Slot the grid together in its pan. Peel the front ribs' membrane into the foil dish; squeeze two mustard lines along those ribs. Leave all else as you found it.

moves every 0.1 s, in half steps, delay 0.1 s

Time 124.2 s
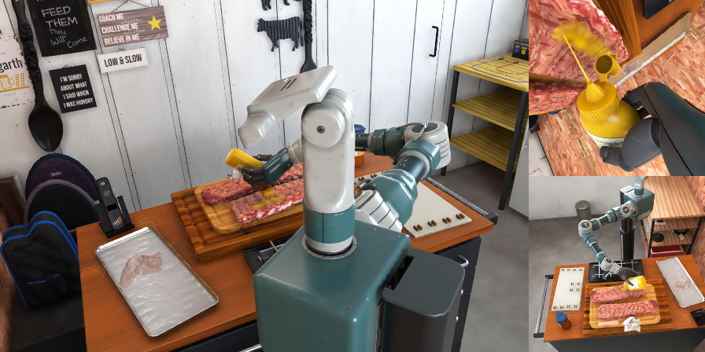C529 R479662551416509553461559429043t515516624i521574625m504574625r488573621l473569609e586620488

R535496516
R534498515
R535496516
R535496516
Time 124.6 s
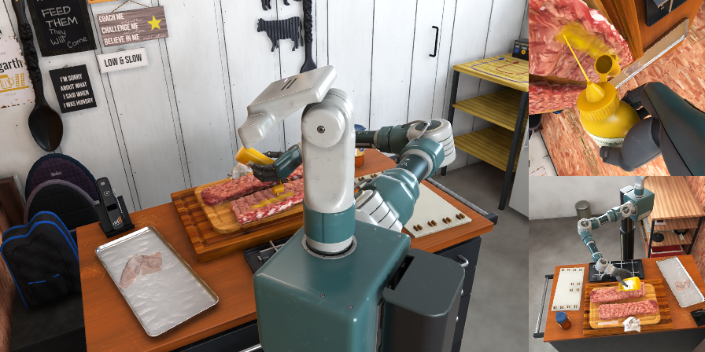C529 R486662554416509553461559429043t515516624i521574625m504574625r488573621l473569609e587619487

R535498516
R534498515
R534496515
R537496515
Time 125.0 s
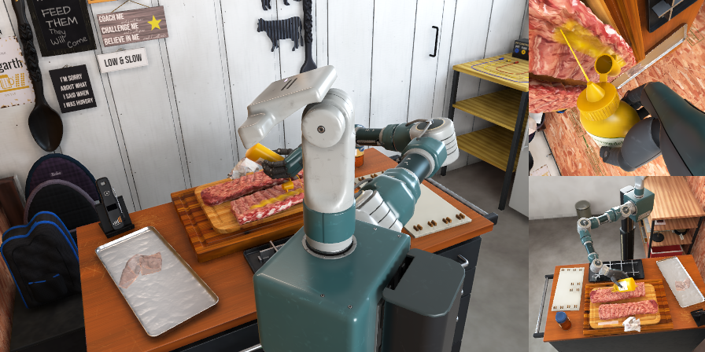C529 R494662559416509553461559429043t515516624i521574625m504574625r488573621l473569609e589618486

R537496515
R535496513
R534498515
R535498516
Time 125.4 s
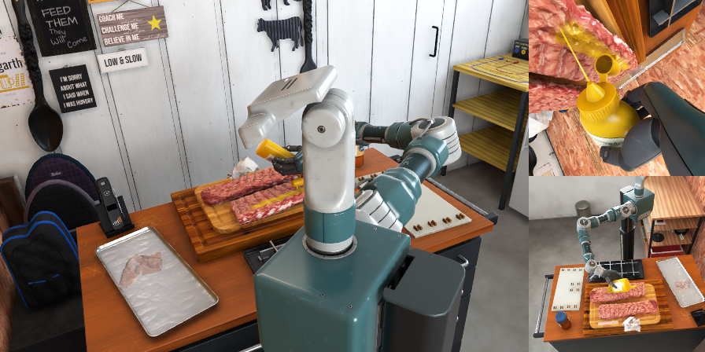C529 R502662563416509553461559429043t515516624i521574625m504574625r488573621l473569609e589617486

R535496513
R535496513
R535496513
R535498513
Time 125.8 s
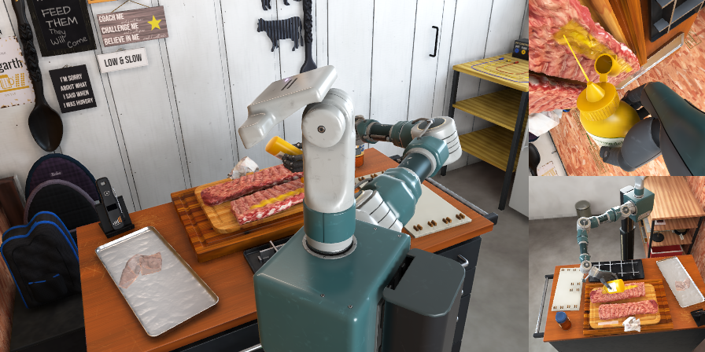C529 R509662567416509553461559429043t515516624i521574625m504574625r488573621l473569609e589617486

R532498513
R520498506501500501500
hold
hold
